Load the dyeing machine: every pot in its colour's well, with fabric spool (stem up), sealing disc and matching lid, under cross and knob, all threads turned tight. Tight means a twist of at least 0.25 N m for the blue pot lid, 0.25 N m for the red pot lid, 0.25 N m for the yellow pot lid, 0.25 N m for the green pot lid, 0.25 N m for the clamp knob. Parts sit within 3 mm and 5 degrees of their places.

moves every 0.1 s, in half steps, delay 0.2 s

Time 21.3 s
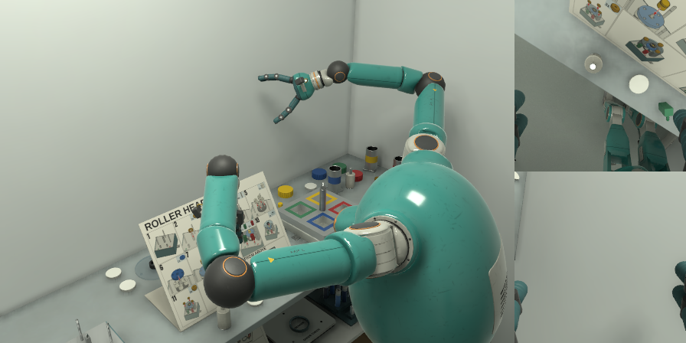C528 R506639651404527505480418553126t500425646i512574647m488574647e636637644 L477692502500600501531499595126t500575645i512426647m488426647e484652429

R519460517488502541500
R520456512495498541500
R520456507503494539500
R520456503511492537500
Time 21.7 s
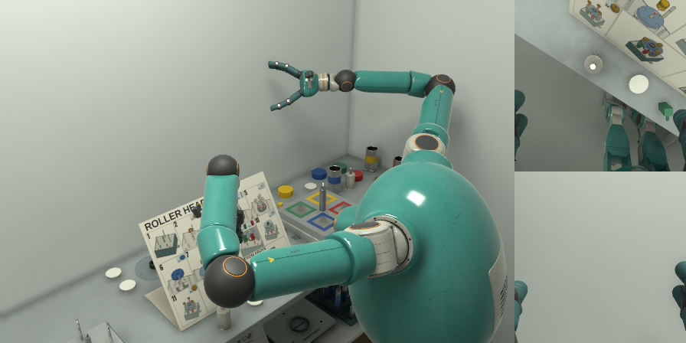C528 R510629654400496505506421561126t500425646i512574647m488574647e642639642 L477692502500600501531499595126t500575645i512426647m488426647e484652429

R519456494520490537500
R519458489530490534500
R519462485538488532500
R517470477542488531500
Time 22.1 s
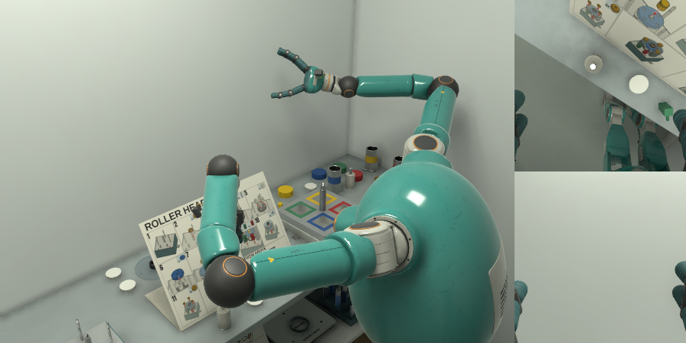C528 R515619653405470495524417550126t500425646i512574647m488574647e643639641 L477692502500600501531499595126t500575645i512426647m488426647e484652429

R518478470546488530500
R517484465548486526500
R518492463550486525500
R517502461550486525500
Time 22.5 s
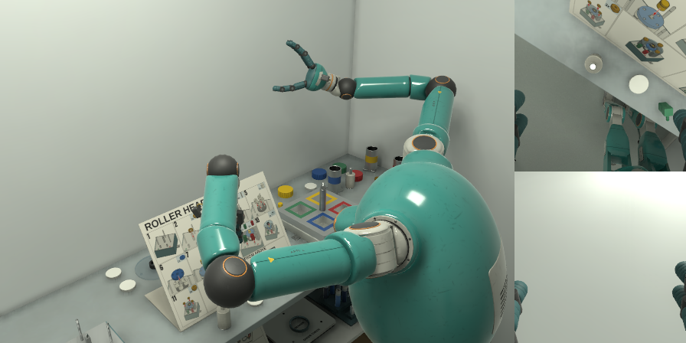C528 R519614646414456473539411523126t500425646i512574647m488574647e641639642 L477692502500600501531499595126t500575645i512426647m488426647e484652429

R519510460549486523500e479494503
R519516460547484520500e480490502
R522520461547482520500e481490503
R520532466544482514500e480494504
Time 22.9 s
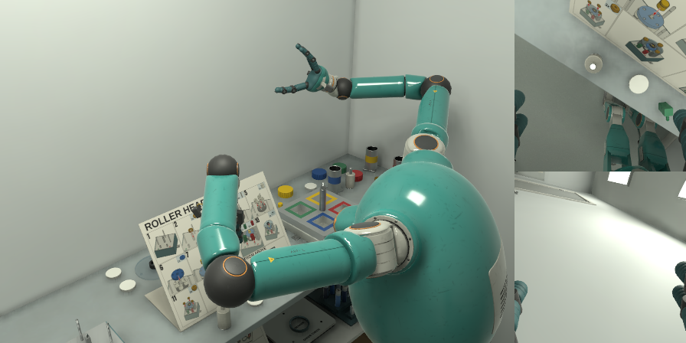C528 R524616637426457448553416495126t500425646i512574647m488574647e638638643 L477692502500600501531499595126t500575645i512426647m488426647e484651429

R523534471542482514500
R523536471537482514500
R525538475534482511500
R525538479533480509500
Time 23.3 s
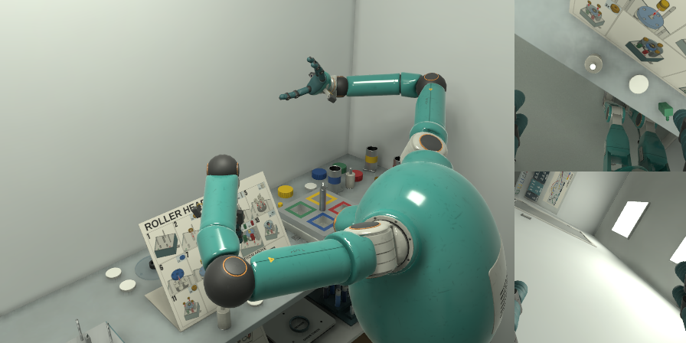C528 R529624630438469428564426477126t500425646i512574647m488574647e634637644 L477692502500600501531499595126t500575645i512426647m488426647e484652429

R525538484532480508500
R525536487526482506500
R524534489523482505500e488492500
R524532494523484504500e487492501
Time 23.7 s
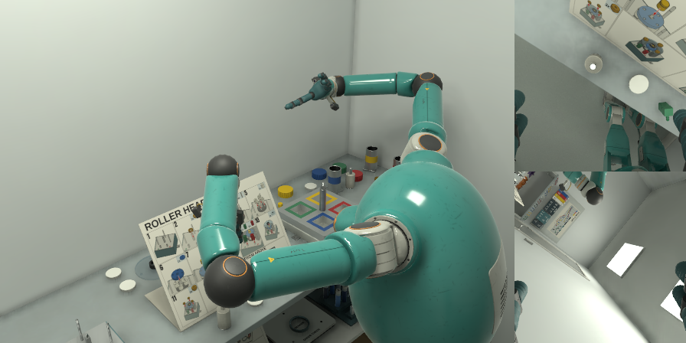C528 R535633626451484415572437470126t500425646i512574647m488574647e631637645 L477692502500600501531499595126t500575645i512426647m488426647e484652429

R522528495520484503500e488492500
R521528497517486502500
R520522498515486503500
R518522499513488502500
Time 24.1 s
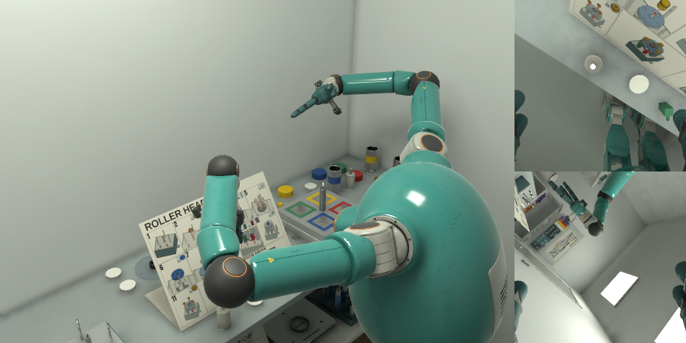C528 R540640624461496408576443470126t500425646i512574647m488574647e629636645 L477692502500600501531499595126t500575645i512426647m488426647e483652429

R515520499512490500500
R513516499509492500500
R512512500507492501500
R510510501505494502500
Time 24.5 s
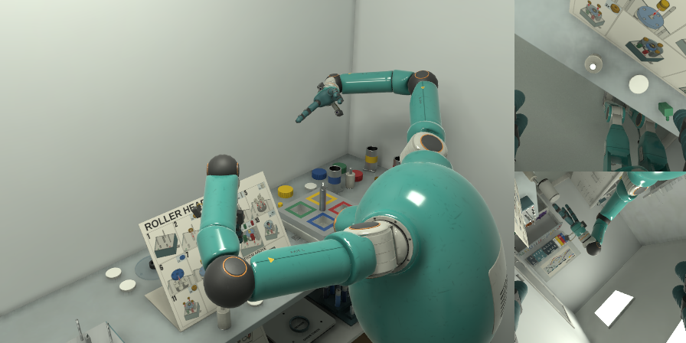C528 R543644624468504405579446471126t500425646i512574647m488574647e628636645 L477692502500600501531499595126t500575645i512426647m488426647e483652429

R505506502504496500500
hold
hold
R486506499511500499500
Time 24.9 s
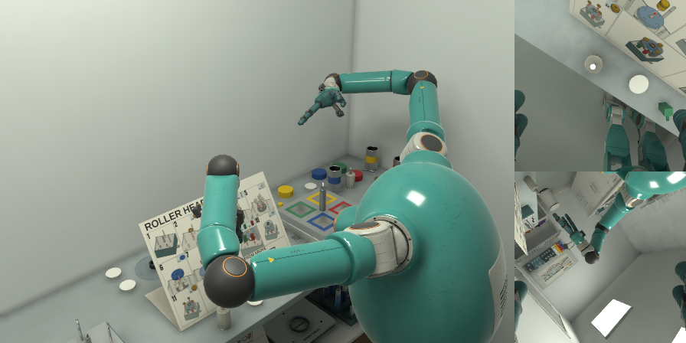C528 R545646624471507405580447472126t500425646i512574647m488574647e627635646 L477692502500600501531499595126t500575645i512426647m488426647e483652429

R470510499523498496500
R444516499539498492500
R423524497555498488500e424456491
R410530495563496486500
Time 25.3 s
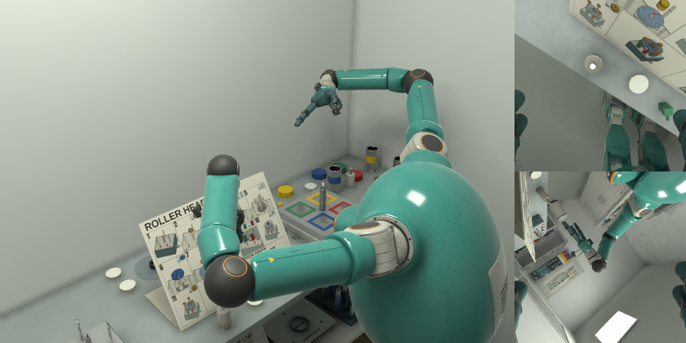C528 R538648624472524407579450464126t500425646i512574647m488574647e621633646 L477692502500600500531500595126t500575645i512426647m488426647e483652429

R409532496567496486500
R409534496569496485500
R409536496569496485500
R409540493571494484500e395450441
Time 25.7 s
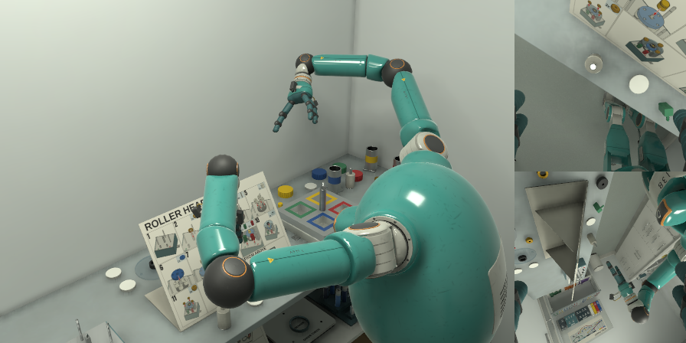C528 R519656624479568429575465444126t500425646i512574647m488574647e600622641 L477692502500600500531500595126t500575645i512426647m488426647e483652429

R411544492573494483500e390452428
R418550492572494481500e394470428
R431554495567494481500e404488434
R454546496550494486500e434496447
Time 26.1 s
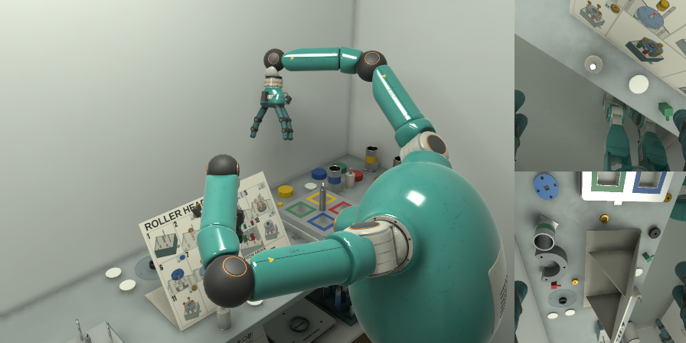C528 R500666624493596473575488435126t500425646i512574647m488574647e577613627 L477692502500600500531500595126t500575645i512426647m488426647e483652429

R477532496532496492500e463496466
R495516498516498496500
R501514502505500497500
hold
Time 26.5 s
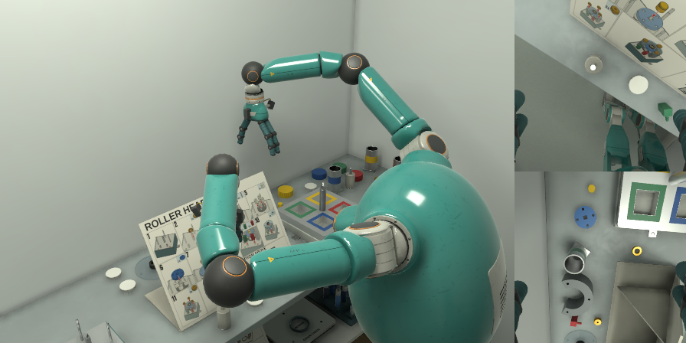C528 R493673624501600500576499435126t500425646i512574647m488574647e566613618 L477692502500600500531500595126t500575645i512426647m488426647e484652429

hold
R492516498500510500500t500504500i500496500m500496500
R480532497500524500500t500512500i500488500m500488500e482520501
R465558499502542499500e463538500
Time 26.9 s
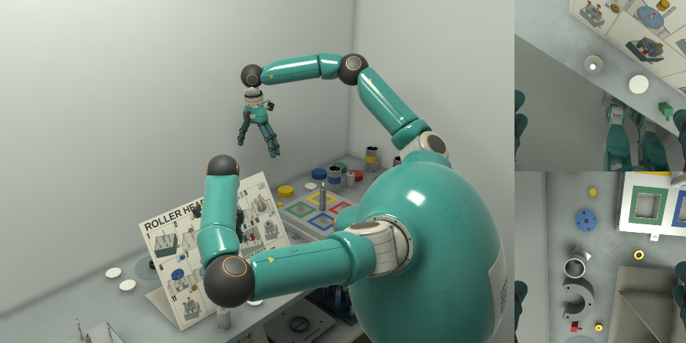C528 R493674624500600500574500433126t500426646i512573647m488573647e566613618 L477692502500600501531499595126t500575645i512426647m488426647e484652429

R453576501503558501500t500510499i500489499m500489499
R449588498503568501500t500507500i500489500m500489500
R452590496501568502500t500506500i500489500m500489500
R465596499501564502500t500506500i500488500m500488500e461560499
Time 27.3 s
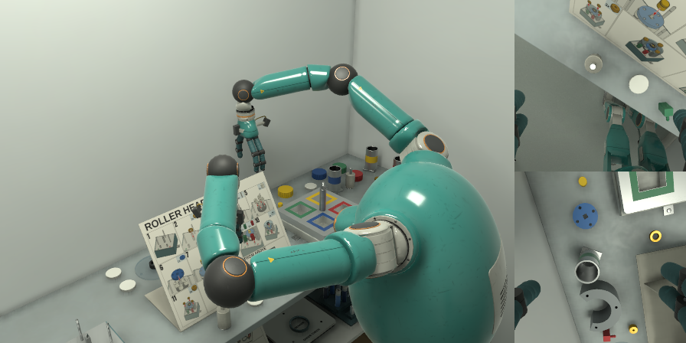C528 R483689624501600500542500409102t500439645i512558647m488558647e556622616 L477692502500600500531500595126t500575645i512426647m488426647e483652429

R480596502503554501500t500506500i500489500m500489500
R493580499501534502500t500507500i500490500m500490500
R499556498501514502500t500508500i500495500m500495500
R502530499t500509500i500496500m500496500
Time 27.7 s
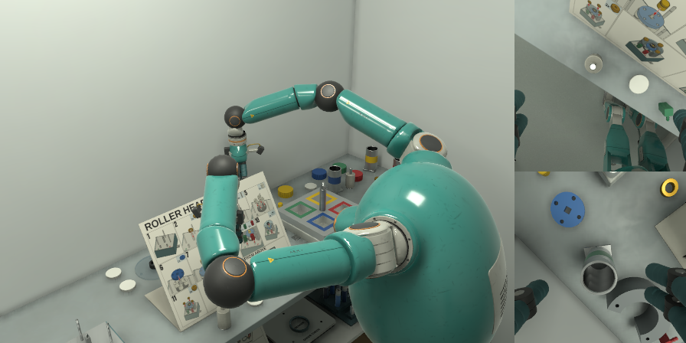C528 R478709624500600500504500400082t500446646i512545647m488545647e550633616 L477692502500600500531500595126t500575645i512426647m488426647e483652429

R500512500500500500500t500509500
Rt500503500i500494500m500494500
Rt500499500i500499500m500499500
R500500500t500502500i500498500m500498500
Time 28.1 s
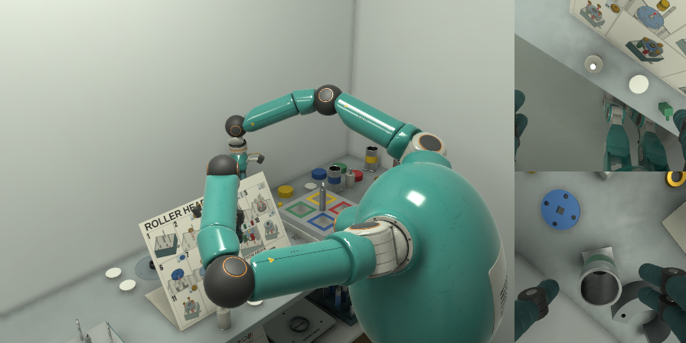C528 R478713624500600500502500400068t500456646i512541647m488541647e549635616 L477692502500600501531499595126t500575645i512426647m488426647e483652429

R487508501i500502500m500502500
R476520502
R476534502
R485536501t500504500i500495500m500495500
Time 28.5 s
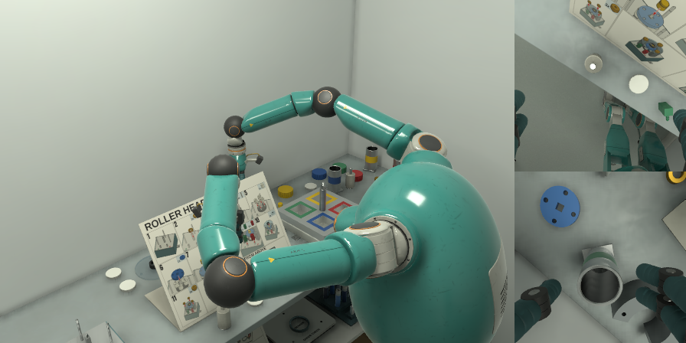C528 R475715624500600500502500400066t500457646i512540647m488540647e546639615 L477692502500600501531500595126t500575645i512426647m488426647e483652429

R494534501t500512500i500488500m500488500
R498528501i500488500m500488500
R500518500t500512500i500489500m500489500
Rt500507498i500495499m500495499
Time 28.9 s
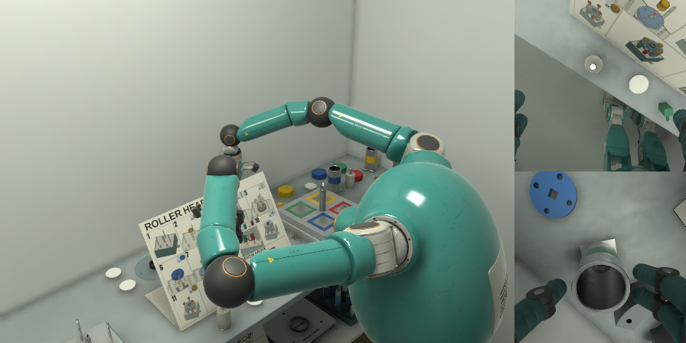C528 R473722624500600500502500400049t500466646i512532647m488532647e544644614 L477692502500600501531499595126t500575645i512426647m488426647e483652429

Rt500514496i500489497m500489497
Rt500521493i500483495m500484495
Rt500519494i500484496m500486496
Rt500520494i500484496m500486496
Rt500519494
Rt500518495m500487497
hold
Ri500485496
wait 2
R498478501
R502456499500496500500
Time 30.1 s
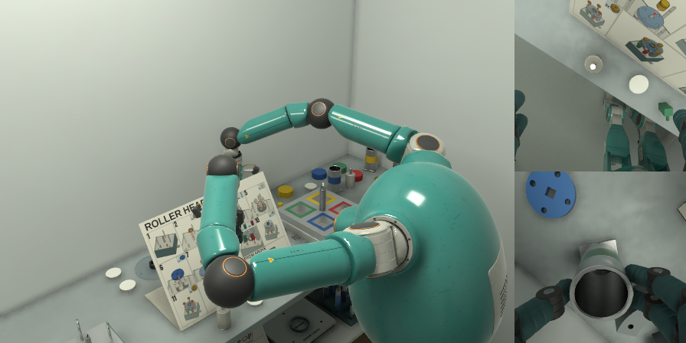C528 R473723624500600500502500400040t500471645i512529646m488527646e544645614 L477692502500600501531499595126t500575645i512426647m488426647e483652429

R517436498498480501500t500517495i500486497m500488497
R539430497498458501500
R562440496497434499500t500516495
R579454493499416498500
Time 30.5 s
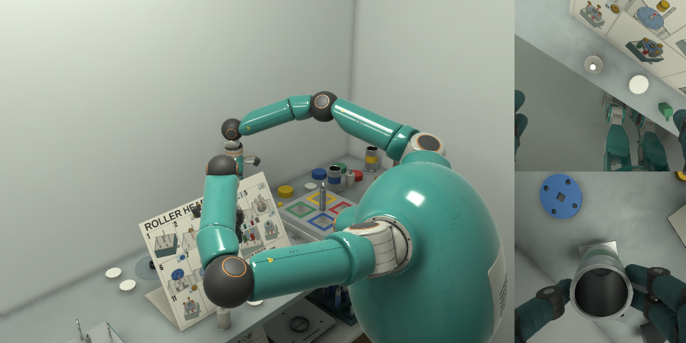C528 R477712624500600500518500402040t500471645i512529647m488527646e549636617 L477692502500600501531499595126t500575645i512426647m488426647e483652429

R586466491499408498500
R586470489497406499500e576460543
R586480489496406497500e574472539
R588490490496406497500e574482539
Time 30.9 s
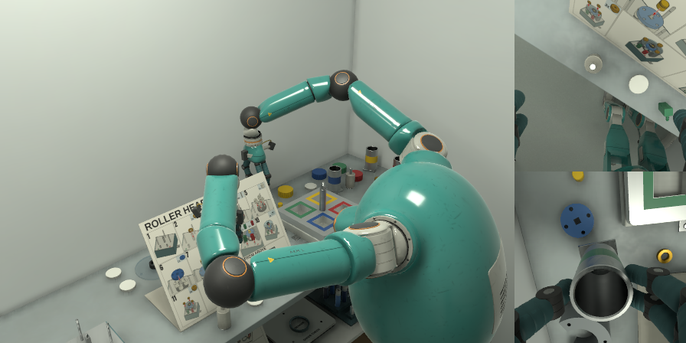C528 R495704622500600501575500434041t500470645i512529647m488527646e566625627 L477692502500600501531499595126t500575645i512426647m488426647e484652429

R588500490496406497500e575494541
R588502490496408500500e576500538
R586504491496408500500e576502534
R584508490497414499500e568508529
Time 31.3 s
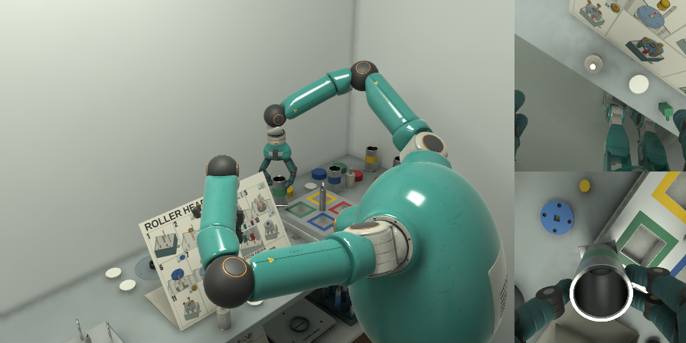C528 R514704620500600500600500499041t500470645i512529647m488527646e582622636 L477692502500600501531499595126t500575645i512426647m488426647e484652429

R564510492499434498500e547510520
R538502495497456499500e534504511
R520502498499478498500
R506498499
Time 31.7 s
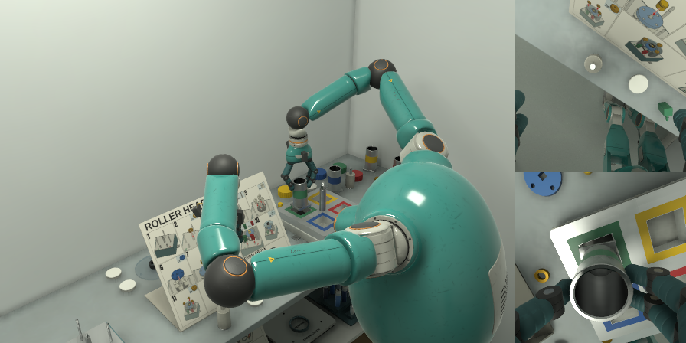C528 R528706618500600500588499548041t500470645i512529647m488527646e594624641 L477692502500600501531499595126t500575645i512426647m488426647e484652429

hold
R500498500499502498500
R500498500
hold
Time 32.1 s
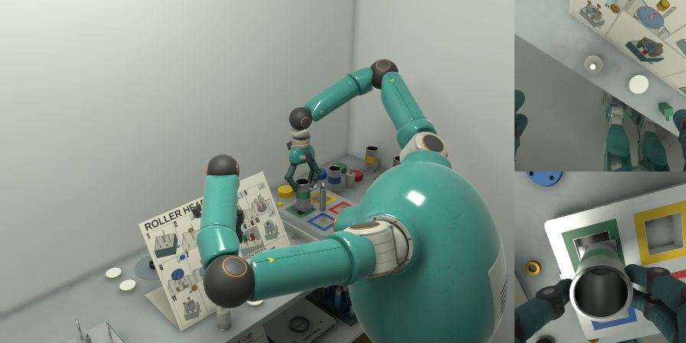C528 R529707618501600501586499550041t500470645i512529647m488527646e594624641 L477692502500600501531499595126t500575645i512426647m488426647e483652429

hold
R496496500501498502500
R491498500504494503500
R488498500506494503500
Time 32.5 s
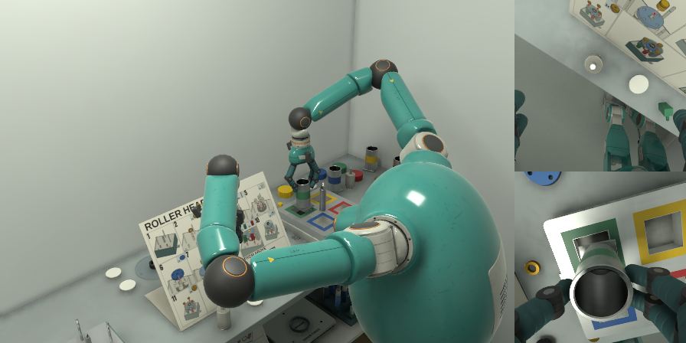C528 R528707618501600501586499551041t500470645i512529647m488527646e594624641 L477692502500600501531500595126t500575645i512426647m488426647e483652429

R489498501506496503500t500515496m500489497
hold
R499496498500498500500
hold
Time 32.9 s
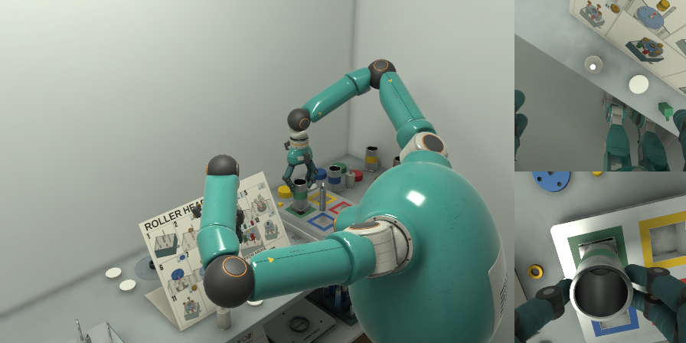C528 R526707619499600504585499553041t500470645i512529647m488527646e593624640 L477692502500600501531500595126t500575645i512426647m488426647e483652429

R500498500
hold
R503502501502500504500
R506508499503500505500
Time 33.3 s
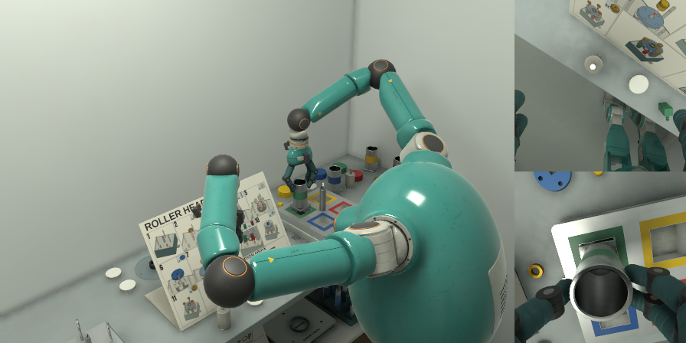C528 R526707619499600504584499554041t500470645i512529647m488527646e593624640 L477692502500600501531499595126t500575645i512426647m488426647e483652429

R506512499
R502512499
R500510500
R502508499
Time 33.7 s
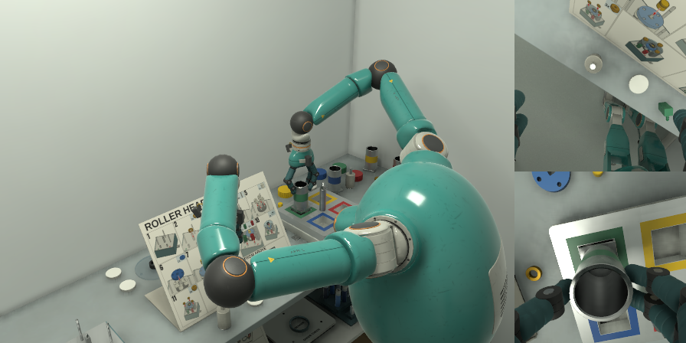C528 R527710619497600505584500554041t500470645i512529647m488527646e593625641 L477692502500600501531499595126t500575645i512426647m488426647e483652429

R502504499
hold
hold
R500510500
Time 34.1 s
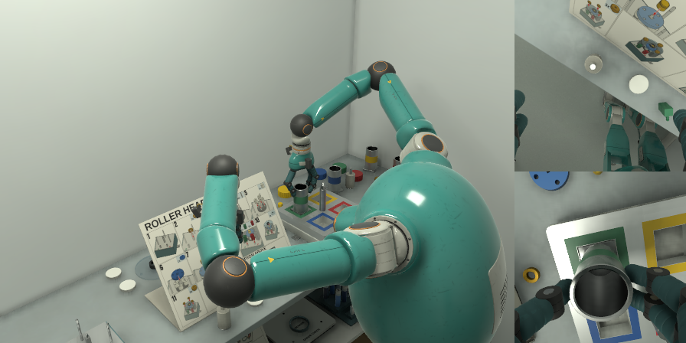C528 R527711619497600505584500554041t500470645i512529647m488527646e593625641 L477692502500600501531499595126t500575645i512426647m488426647e483652429

R500522500
R500524500
R500516500
R499506498
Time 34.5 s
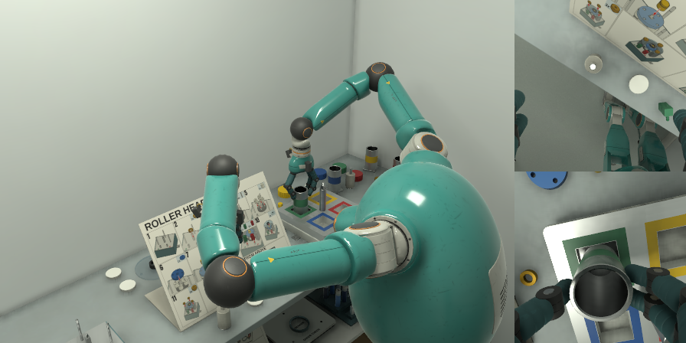C528 R527715619497600505584500554041t500470645i512529647m488527646e591627641 L477692502500600500531500595126t500575645i512426647m488426647e483652429

hold
R500500500
hold
R500504500t500511497i500489497m500492498
R500504500500498500500t500504499i500496499m500497499
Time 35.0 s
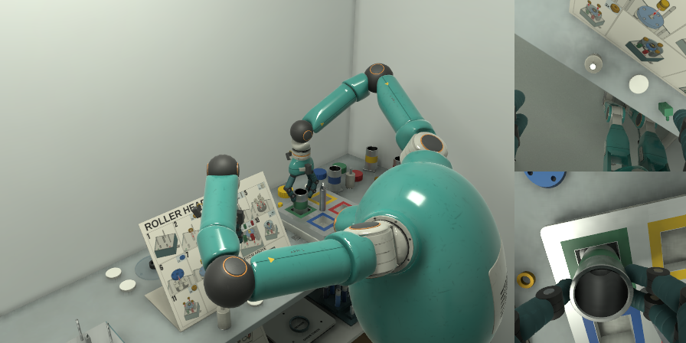C528 R527716619497600505584500554041t500470645i512529647m488527646e591627642 L477692502500600501531500595126t500575645i512426647m488426647e483652429

R500502500t500499500i500501500m500501500
Rt500498500i500502500m500502500
R500498500t500497500i500503500m500503500
R500480500t500496500i500504500m500504500
R502460504500506500500t500492500i500507500m500509500e518478495
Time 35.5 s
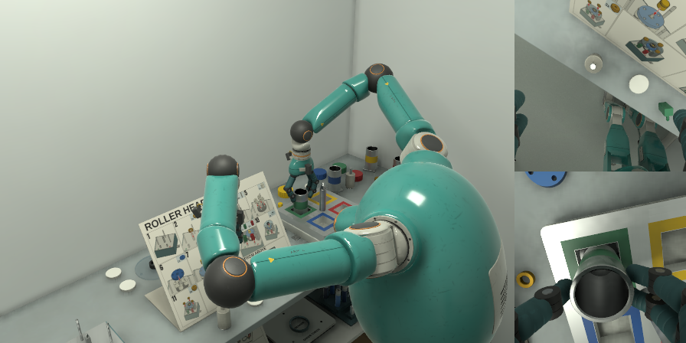C528 R527717619497600505584500555045t500469645i512531647m488529646e591627642 L477692502500600500531500595126t500575645i512426647m488426647e483652429

R520454523499530503500t500494500m500507500
R539458547499558503500t500497500i500503500m500504500
R555468568498580501500t500496500i500505500m500505500
R563478577498594501500
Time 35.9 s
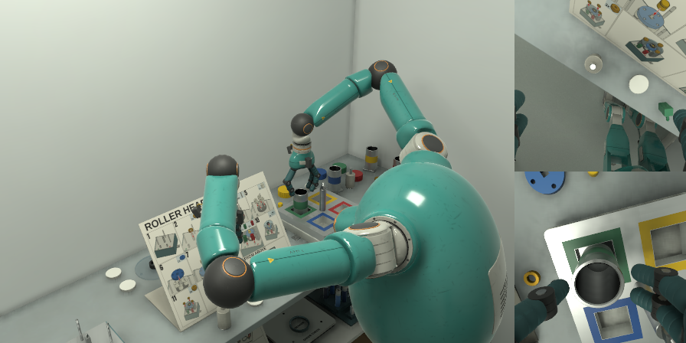C528 R530709622496600505591502541058t500462645i512537647m488537646e600625642 L477692502500600501531499595126t500575645i512426647m488426647e483652429

R566484578498598501500
R566484578498598501500
R566484578498598501500
R567484580500598500500
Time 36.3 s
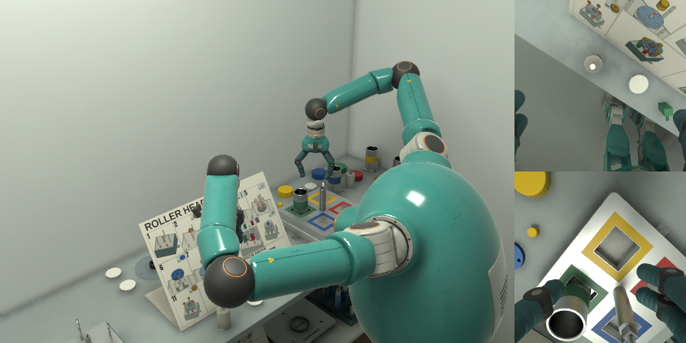C528 R544704639497600504596504473065t500459645i512541647m488540646e619629644 L477692502500600501531499595126t500575645i512426647m488426647e483652429

R567486580500598500500
R564490579500598500500
R566494578500598500500
R567494580500598500500
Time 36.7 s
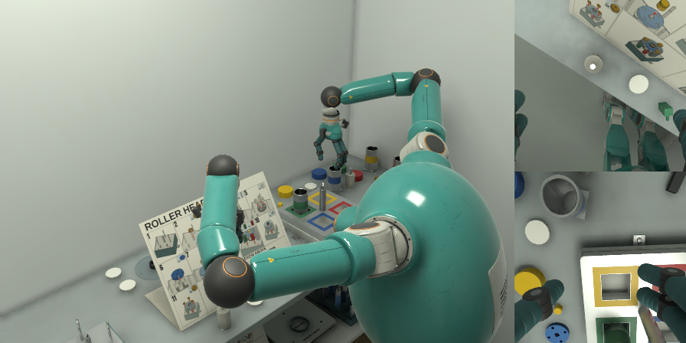C528 R559701656498600503552503414065t500459645i512541647m488541646e634636644 L477692502500600501531499595126t500575645i512426647m488426647e483652429

R568496582500600500500
R565500581500598500500
R564504579501598497500
R564504579501598497500
